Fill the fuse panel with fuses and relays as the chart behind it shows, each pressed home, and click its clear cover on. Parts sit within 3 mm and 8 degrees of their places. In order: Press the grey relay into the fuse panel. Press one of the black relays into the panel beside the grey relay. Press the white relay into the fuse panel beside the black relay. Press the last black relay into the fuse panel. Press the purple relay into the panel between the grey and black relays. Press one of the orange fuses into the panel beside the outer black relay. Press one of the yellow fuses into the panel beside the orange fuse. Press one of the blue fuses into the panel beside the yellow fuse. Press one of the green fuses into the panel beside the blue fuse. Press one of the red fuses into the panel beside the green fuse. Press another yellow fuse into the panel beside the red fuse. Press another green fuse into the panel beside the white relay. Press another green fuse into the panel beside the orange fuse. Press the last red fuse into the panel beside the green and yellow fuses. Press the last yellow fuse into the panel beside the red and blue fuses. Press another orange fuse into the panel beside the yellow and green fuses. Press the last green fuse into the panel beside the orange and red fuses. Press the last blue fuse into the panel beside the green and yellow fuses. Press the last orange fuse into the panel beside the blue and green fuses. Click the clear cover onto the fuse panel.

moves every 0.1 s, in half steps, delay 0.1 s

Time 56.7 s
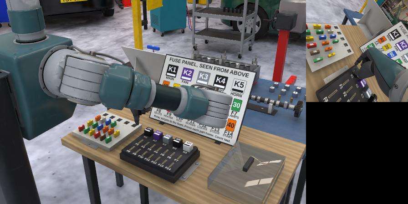C528 R480655519500600500500500600004t515533624i516560625m506544575r490540566l478539560e536596434

R460498515500462500500i500501501
R460500513501462502500
R460498515501462502500
R460500515500460500500
R460500515502460499500
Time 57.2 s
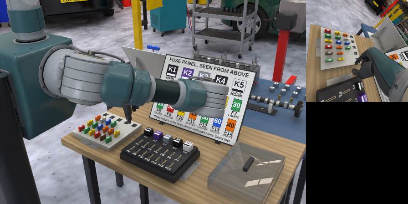C528 R470655522500600499466501594006t515532624i516562626m506544575r490540566l478539560e535592441

R460500515502462499500
R462502514500462500500e490474540
R460506513500460500500e488474544
R461510512500460500500
R461514512500462500500
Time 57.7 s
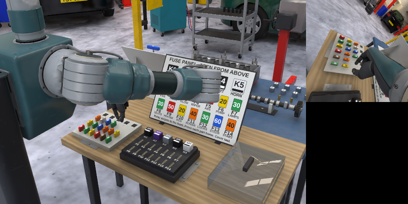C528 R461657526500600500436500577006t515532624i516562626m506544575r490540566l478539560e532587452

R464518513500464500500
R462528514500470500500
R462542514500476500500
R469552510
R483554506e477528513
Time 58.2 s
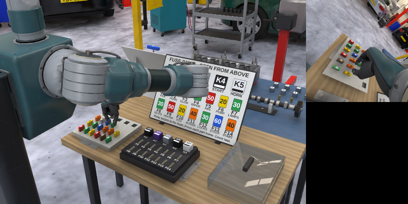C528 R452665529500600499419501559006t515532624i516562626m506544575r490540566l478539560e525590460

R493544499
R497528499502500499500
R497514499
hold
hold
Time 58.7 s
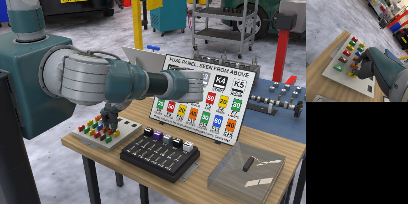C528 R452672530500600500419500559006t515532624i516562626m506544575r490540566l478539560e523594461

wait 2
R496502500t500505500i500494500
R496504500
R495504498t500505500i501494500
Ri501495500
Rt500504499i501494498m500500499l500500499
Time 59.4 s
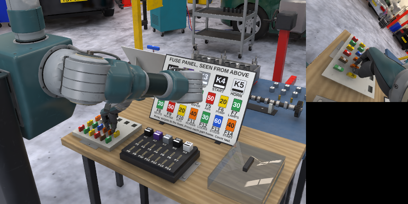C528 R451673530500600500420500559000t515536625i516557627m506544575r490540566l478539560e523594461

Rt501508497i501490496m500500497r500500497l501500497
Rt501510496i501490495
R497498499t501512496i502489496m500500497r500500497l501501497
R497484499t501511497m500500497r500500497l501501497
R499466498m500500497
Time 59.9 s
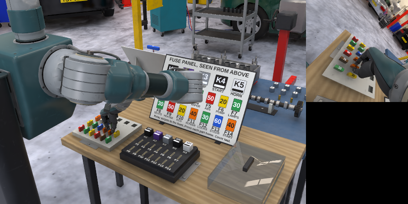C528 R451672529500600500420500559000t515537624i516556626m506544571r490540562l479540556e523594461

R512448488m500500497r500500497l500500498
R530438475
R553448457m500500497r500501497l500500498
R569464445e553466435
R577484439t502510497m500500497r500501498l500501498e551474422
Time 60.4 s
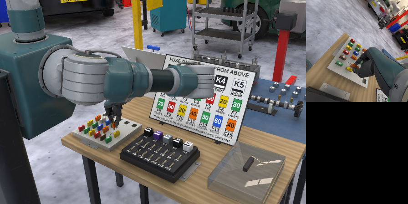C528 R461660522501600500420500559000t515537624i516556626m506544566r490541558l479540553e533586451

R577494439e543482419
R571500444m500500497r500501498e535488421
R563502450e528490429
R551502458e521492441
R540504468e513498454
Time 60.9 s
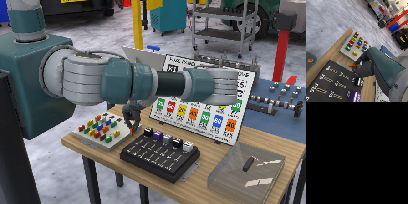C528 R479659508500600500419500559000t515537624i516556626m507544563r490542556l478541551e542582432

R525504479e508498470
R512508488e504500485
hold
R497504499
hold
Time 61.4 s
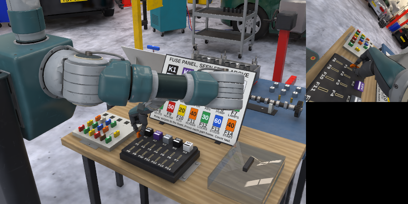C528 R483661505500600500419500559000t515537624i516556626m507544563r490542556l478541551e543582428

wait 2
R500508500500502500500
R502514499503502501500
R500516500
R498514501
R496512502
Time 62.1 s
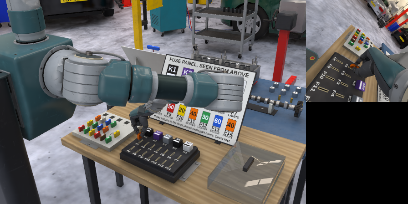C528 R484663505500600501420499560000t515537624i516556626m507544563r490542556l478541551e542584428

R497510499
hold
hold
hold
R498506496t502514495i502486495m500501500r499501500l500501500
